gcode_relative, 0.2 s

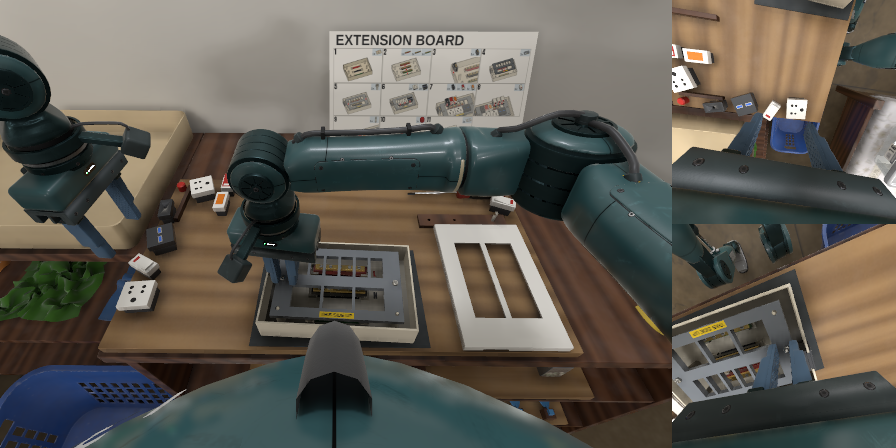R 381 78 76, -1 0 -100, 15 99 0, 16. L 397 297 164, 0 0 -100, -99 11 0, 58. Base. Head 0 49. Camera 107 0 506, 66 0 -75, 0 -100 0

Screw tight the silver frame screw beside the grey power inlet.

T1 G91 G1 X0.2 Y-0.7 Z0.9 A0.3 B0.1 C24.1 S15.8
